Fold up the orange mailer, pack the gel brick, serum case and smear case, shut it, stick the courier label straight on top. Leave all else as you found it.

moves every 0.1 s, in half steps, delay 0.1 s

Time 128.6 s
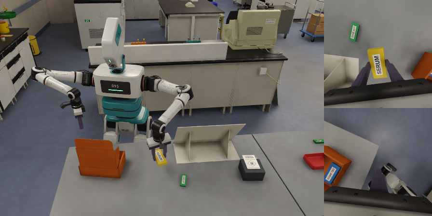C534 R363764574500600500464500593000e299680609 L493770512502599514408507461055e534688562

L400492561498428505500e506488508
L399494559498428505500e500486504
L399494559496428506500e494482500
L399496559496428506500e485478495
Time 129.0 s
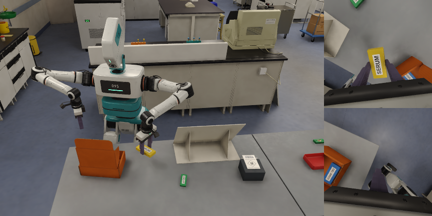C534 R363764574500600500464500593000e299680609 L472768525493599509441503419055e535685564

L399496555498432505500e472474486
L396496541498444505500e449474471
L388498523498458505500e427474461
L386500502500476504500e409484453
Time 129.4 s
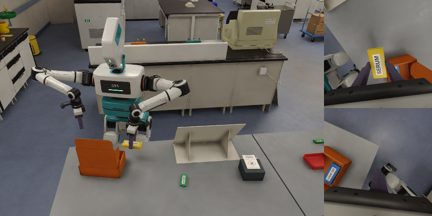C534 R363764574500600500464500593000e299680609 L449767536487599502483500401055e528679560

L387502484e400496453
L386502476e396502459
L390504476e397506467
L410502481
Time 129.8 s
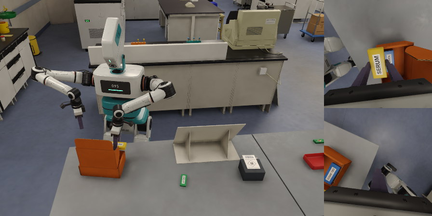C534 R363764574500600500464500593000e299680608 L425767533486599502490500401055e506677551

L436500486
L466500492
L488500496
hold
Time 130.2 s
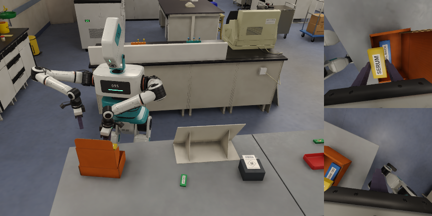C534 R363764574500600500464500593000e299680608 L413768531486599501490500401055e492678547

L502500499500500500500
L502500499
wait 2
L502498499
hold
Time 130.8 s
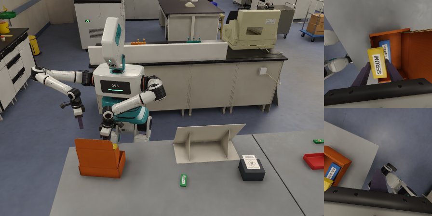C534 R363764574500600500464500593000e299680609 L413768530486599501490500401055e492679547

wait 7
L498500501
hold
hold
hold
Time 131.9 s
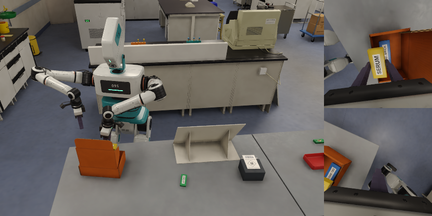C534 R363764574500600500464500593000e299680609 L413768530486599501490500401055e492678547

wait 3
L489506468
L478518438
L480544448
L490566470
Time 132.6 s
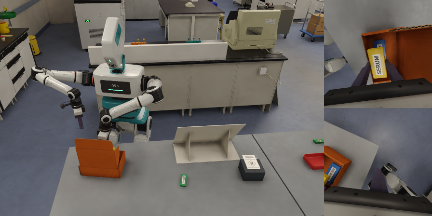C534 R363764574500600500464500593000e299680609 L410771522486599502490501401055e489682546

L495578489
L498578496
L500560500
L500536500500500500513
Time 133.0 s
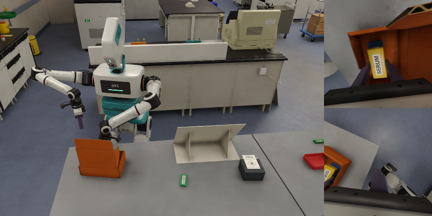C534 R363764574500600500464500593000e299680609 L410787520486599502490500401055e485692544

hold
L500504500
hold
hold
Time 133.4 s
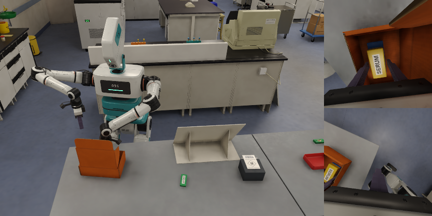C534 R363764574500600500464500593000e299680609 L409790520486599502490500401068e484694543

hold
L508450499e513464505
L517404504
L526398526500500494500
L537420552499500487500
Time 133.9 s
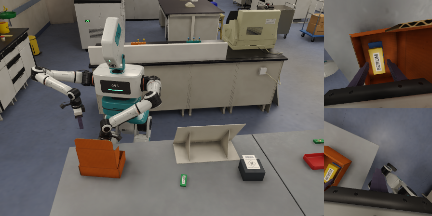C534 R363764574500600500464500593000e299680608 L411780520486599501490500401068e487687544

L552448572499500483500
L570476579499500481500
L592492555500500485500e558464524
L608494524501498493500e585480527
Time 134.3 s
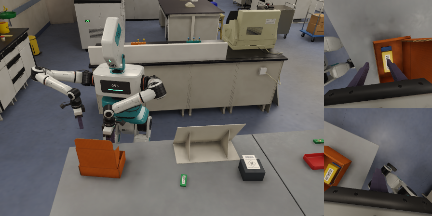C534 R363764574500600500464500593000e299680609 L422768534497600499490499401068e494675549

L616496503503494497500e602494531
L616500488502488499500e599504535
L611504471502476499500
L606506458502462499497
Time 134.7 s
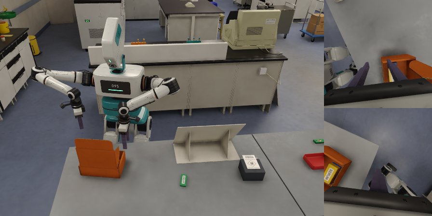C534 R363764574500600500464500593000e299680609 L446767535499600499494499400068e514673556

L603506446501454497500e569532530
L602506442501450497500e562536528
L601508441499448498500e552536526
L601508441499448498497e548538526
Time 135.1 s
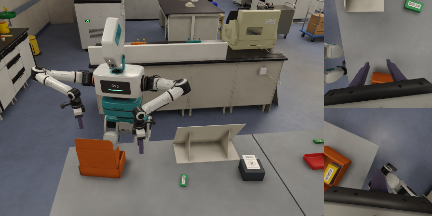C534 R363764574500600500464500593000e299680609 L469768525499600500527501404065e531679563

L600506443499448498500e535530522
L600506443499450498500e525518518
L599506441499450498500e516512513
L601508441499450498497e511516506
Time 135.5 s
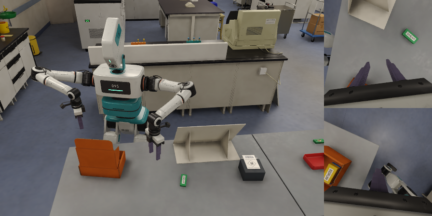C534 R363764574500600500464500593000e299680609 L491769512499600500562501421062e539686568

L599508441499450498500
L599506441499448498500
L599506441497448499500
L595506443497452499500
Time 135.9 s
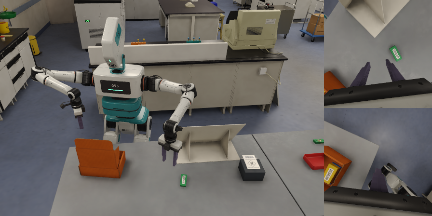C534 R363764574500600500464500593000e299680609 L513771499499600501587501451059e540689568

L578504452499460498500
L554502464499472498500
L526502480497486499500
hold
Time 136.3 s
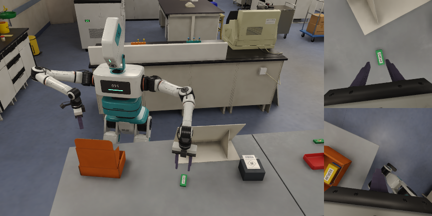C534 R363764574500600500464500593000e299680609 L530772489499600501598501479059e536692563

hold
hold
hold
Le494486496
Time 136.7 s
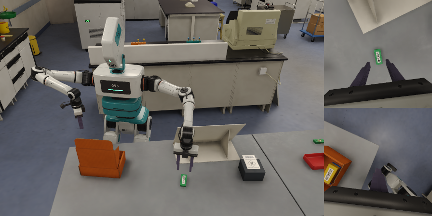C534 R363764574500600500464500593000e299680609 L531772488499600500598500481059e536693563

Le490476496
Le487474495
hold
Le487478495
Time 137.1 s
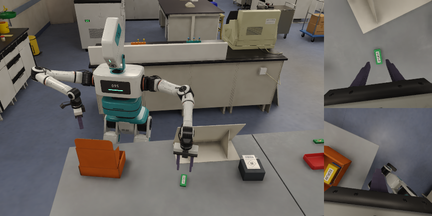C534 R363764574500600500464500593000e299680609 L531772488500600500598500481059e534689562

hold
L502498499
hold
hold
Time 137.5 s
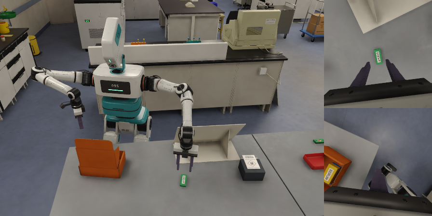C534 R363764574500600500464500593000e299680609 L531772488500600499598500481059e532686562

hold
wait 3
L500538500502498499500
L502576499e502554490
L502594499500498500500e507568491
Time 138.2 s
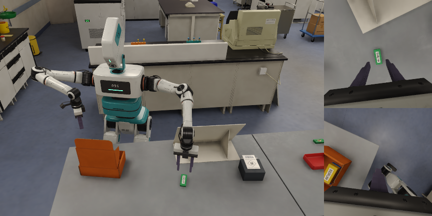C534 R363764574500600500464500593000e299680609 L531775489500600500598500481059e532687561

L504588500e506566493
L502566499e500546494
L502544499e499528498
L499520498
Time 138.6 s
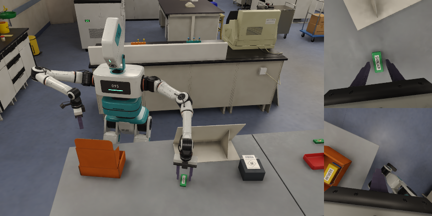C534 R363764574500600500464500593000e299680609 L532793489500600501598500482059e532701559

hold
hold
L500500500500500500460
L501500502500500500460
L501500502500500500460
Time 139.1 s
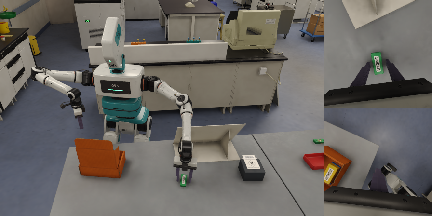C534 R363764574500600500464500593000e299680609 L532796488500600500598500482059e532702559

hold
L500500500500500500460
L500500500502500499490
L500500500500500500490
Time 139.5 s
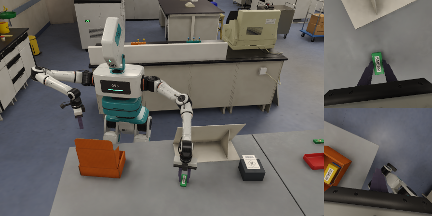C534 R363764574500600500464500593000e299680609 L532796488500600500598500482035e532702559

L499500498500500500490
L500500500
hold
hold
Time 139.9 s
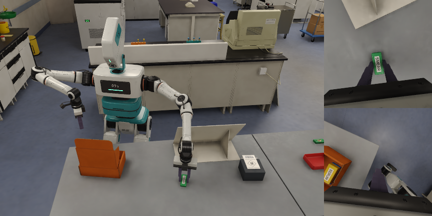C534 R363764574500600500464500593000e299680609 L532796488500600500598500482035e532702559

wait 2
L500452500
L498406501e520466518
L487388505500504500500e521456524
L474400515500512500500e518454523
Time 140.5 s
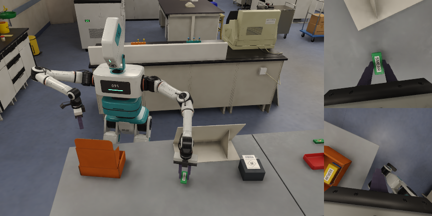C534 R363764574500600500464500593000e299680608 L531786488500600500598500482035e534698561

L447432533502530499500e522466526
L421468550502544499500e523482525
L407488556503548501500e517486521
L401496559503550501500e510490513
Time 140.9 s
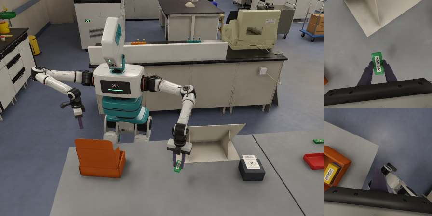C534 R363764574500600500464500593000e299680609 L521770495501600499593499463035e540691567

L401498559503552501500e506494508
L403498558501552502500e498492501
L403498558502550504500e491490493
L401498559503550501500
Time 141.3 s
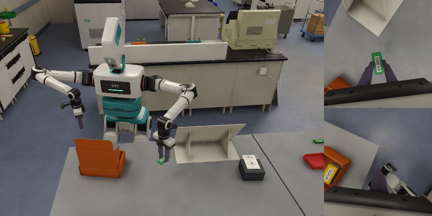C534 R363764574500600500464500593000e299680609 L499769508501600499572499430035e541689569

L401496559503550501500
L404498560503550501500
L404498560501550502500
L403496558501552502500e460480471
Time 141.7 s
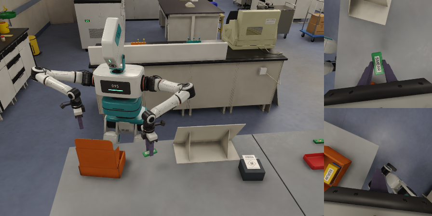C534 R363764574500600500464500593000e299680609 L478769521501600500541499409035e536687565

L402496556503550501500
L401496554503548501500
L398500541501540502500
L394500521501528502500
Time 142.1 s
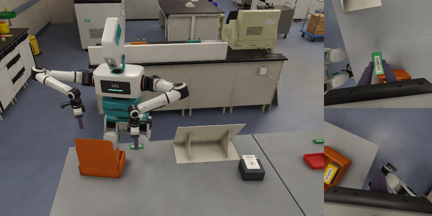C534 R363764574500600500464500593000e299680609 L457768533501600500504500400035e525683557

L389502499501514502500e402494458
L389502483e397496465
L391502478
L393502477
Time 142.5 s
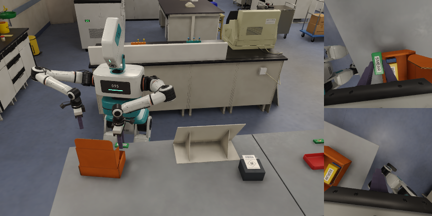C534 R363764574500600500464500593000e299680608 L433768534501600501490501400035e504682548

L414504480
L439502484
L468500492
hold
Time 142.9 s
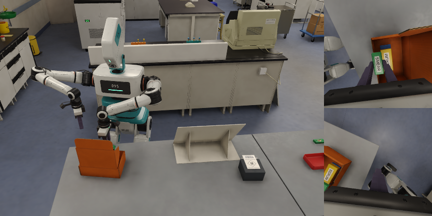C534 R363764574500600500464500593000e299680609 L414769530501600501490501400035e485684545

hold
L501500497500500500500
hold
hold
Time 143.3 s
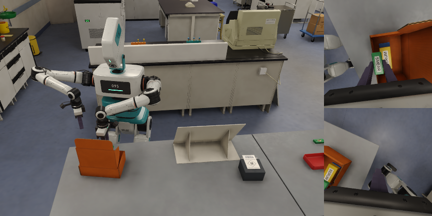C534 R363764574500600500464500593000e299680609 L413769530500600500491500400035e484685545

hold
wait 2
L495504472
L488512446
L487532449
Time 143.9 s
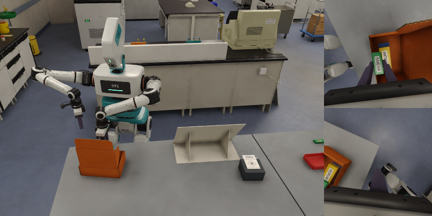C534 R363764574500600500464500593000e299680609 L412769528500600500490500400035e483685545

L490548465
L495558483
L500560494
L500548500
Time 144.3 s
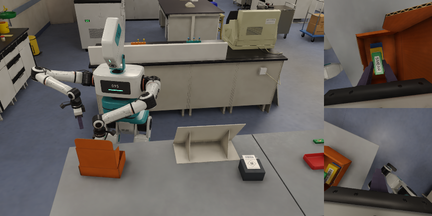C534 R363764574500600500464500593000e299680609 L410779520501600501491501400035e478693544

L500528500500500500514
L500512500
hold
hold
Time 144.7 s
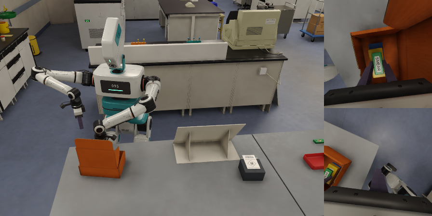C534 R363764574500600500464500593000e299680609 L410786519500600501490501400035e478696543

hold
hold
R495502452501510491500 L501452502
R492506404502520484500 L505410511e516444506
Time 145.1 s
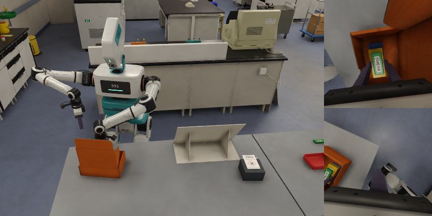C534 R363764573501600500465500594000e299680609 L411785520501600501490501400049e478697543

R490508387500522480500 L521416539e539434510
R489508385499522481500 L541446567e558450510
R489506385500522480500 L564468575
R491506385500522478500e520516459 L582484566
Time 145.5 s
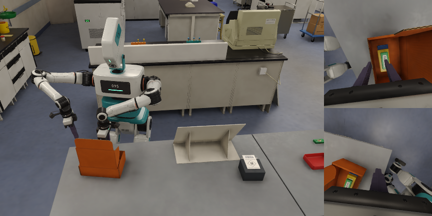C534 R361766548515599500481503598000e300683603 L417769529500600500490500400049e486685545

R493514384499524477500 L597492540
R494524388502524473500 L604492515502504499500
R498534390502522469500 L585474501499516498500
R500538392503520466500 L553452497494530496500
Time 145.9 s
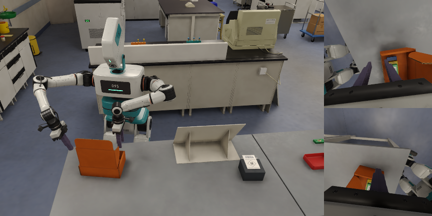C534 R359770524534594498499502600000e305689593 L437766536500600499488499401049e507681549

R510532398501516467500 L501436497491540495500
R519524405498508470500 L459432495491544495500e463462500
R534522416498502475500 L442432496491544495500
R551524431498498479500 L439432495492544497500
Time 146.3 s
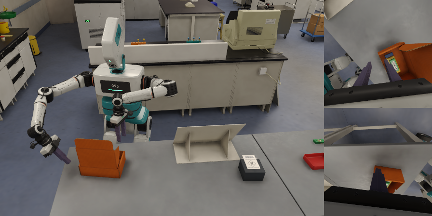C534 R362776503554584496508499600000e315703580 L435752536501600492459493409049e510675552

R566528446496496484500 L439432495492546497500
R584538467496496491500 L434426488490550496500
R592544487498496494500 L432422477487554495500
R571534503498496496500 L438430450486558493500
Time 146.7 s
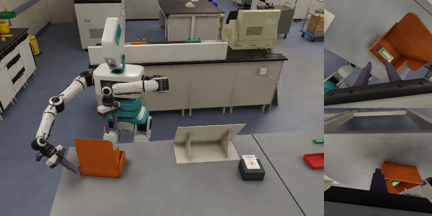C534 R378783493563578497505500600000e334714569 L421736534500599485429490431049e497669552

R541520509 L447440425486560488500
R518508508 L451448410486558486500e438492502
L456454406486558486500e441496503
L459454402484558487500e441502503
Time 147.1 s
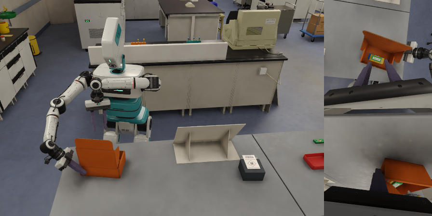C534 R386787495564577498503500600000e336716569 L409723517500597476405492469049e484666552

R500500500 L461456406485554489500e440504506
L468466422487544490500
L479476444491530493500
L490488470492516497500
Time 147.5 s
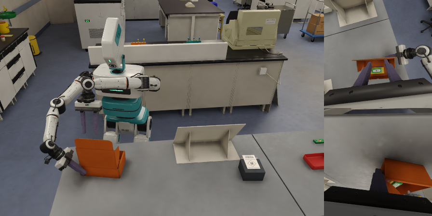C534 R385787495564577498503500600000e336716569 L402715500498595468400499506049e470667554

hold
hold
hold
hold
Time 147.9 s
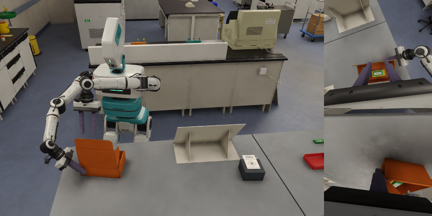C534 R386787495564577498503500600000e336716569 L401714497497594466401500510049e468667554

hold
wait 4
L498524496
L498546490
L498542490
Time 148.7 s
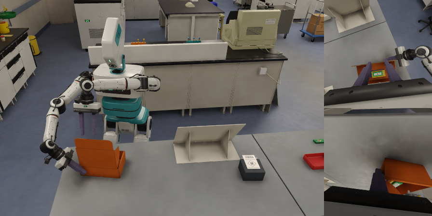C534 R385787495564577498503500600000e336716569 L401717497497594466400500510049e468668553

L500526500
L504516535
L508520570
L507530575
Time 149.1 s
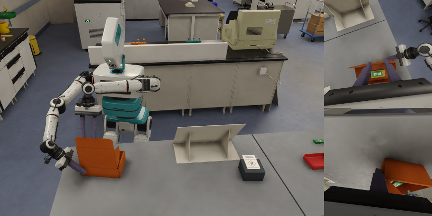C534 R385786495564577497503500600000e336716569 L401721501496594465400500510049e471670552

L507542564
R499502498 L505556554502502499500
L505570548497502499500
L505576539491502499500
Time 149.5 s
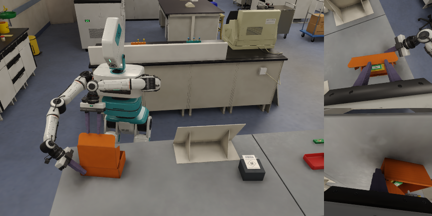C534 R386786495564577498503500600000e336716569 L403728515496593463400500510049e479668552

R497500499500502500500 L504572535486500502500
L504566524483500501500
L503560512481502501500
L502554504481502501500
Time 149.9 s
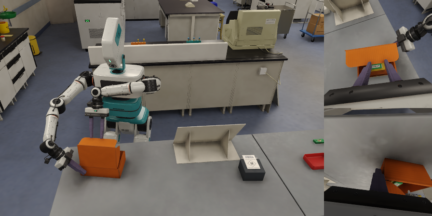C534 R385787495564577497504500600000e335716569 L403742521495588452401500510049e481670551

L501546497481500501500
L500536494483500501500e482504499
L500528494487500501500e485502500
L500516496
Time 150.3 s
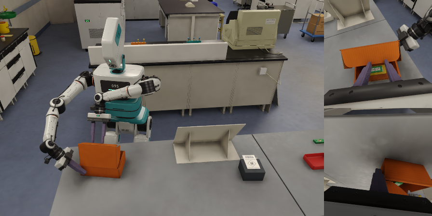C534 R385787495564577497504500600000e335716569 L403751520494580440401500511049e478672550

L501502497503494503500
L500464494521470515500
L496428491538444530509
L495422487541428537500
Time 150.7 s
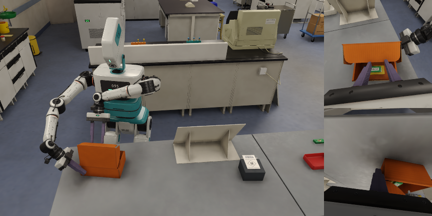C534 R385787495564577497504500600000e335716569 L403747519496584446400492495049e478672550

L494432481534422536518
L492440475526418532500
L490444472524416531506
L489456457520414528500
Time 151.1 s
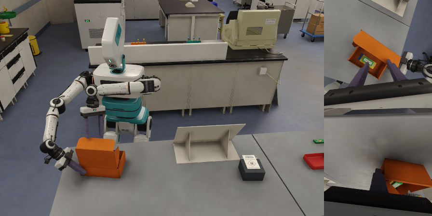C534 R385787495564577497504500600000e335716569 L402732515498594467426477437067e477671551

L488470444517416525486
L488482440513424521500
L490488446508438514500
L495494467503464507500
